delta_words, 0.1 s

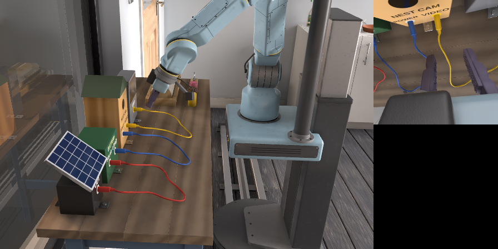R -102 427 1058, -47 88 1, 4 1 100, 39. Base. Camera 553, 1 43 91, 100 -2 0

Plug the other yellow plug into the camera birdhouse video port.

R right 21 up 22 near 1 tipaway 0 open 12
